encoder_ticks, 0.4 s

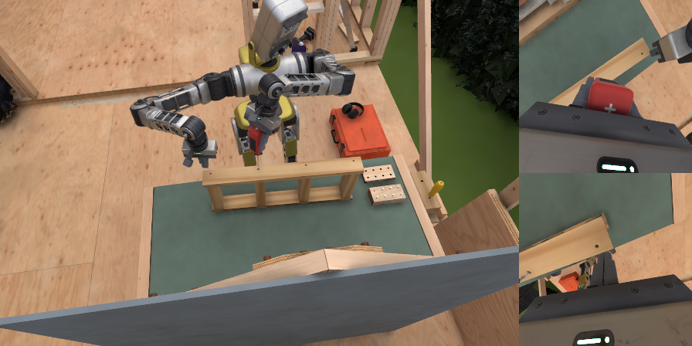R joints 114 73 -89 112 106 -110 62, 357 -333 300, 0 0 -100, -34 -94 0, 0. L joints 117 -4 -74 69 103 -89 22, 411 -149 425, 22 -34 -91, -84 -54 0, 42. Torso joints 470. Base. Camera 1061 -282 1317, -51 11 -85, 27 96 -4
3342,2878,1041,3326,3257,802,2754,0,3384,1999,1203,2831,3221,1034,2297,42,470,0,0,2048

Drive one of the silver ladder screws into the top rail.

3341,2875,1040,3318,3256,801,2749,5,3362,1993,1187,2835,3217,1041,2290,20,468,0,0,2048
